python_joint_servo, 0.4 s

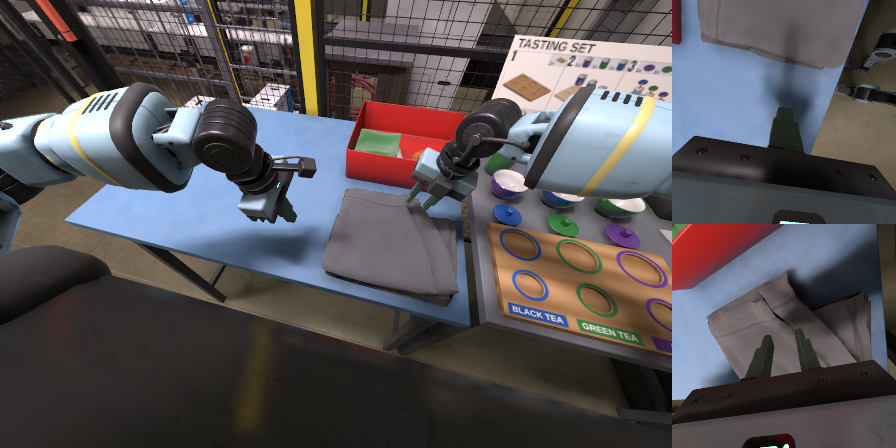R joints 124 26 -106 88 -81 64 -110, 571 -84 106, 10 21 -97, -17 -96 -23, 30. L joints 111 54 -86 127 81 -79 -17, 439 184 128, 17 -18 -97, -99 -2 -17, 0. Torso joints 408. Base. Head 14 54. Camera 184 18 503, 56 14 -81, 25 -97 0
right.servo_j([2.161, 0.457, -1.853, 1.529, -1.420, 1.116, -1.925])
right.gripper.move(0.030)
left.servo_j([1.944, 0.948, -1.504, 2.210, 1.419, -1.370, -0.301])
left.gripper.move(0.000)
torso.move(0.408)
base.move(0.000, 0.000, 0.000)
head.move(0.251, 0.951)

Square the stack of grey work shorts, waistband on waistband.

right.servo_j([2.090, 0.261, -1.842, 1.211, -1.377, 1.213, -2.230])
left.servo_j([1.944, 0.949, -1.504, 2.210, 1.419, -1.370, -0.300])
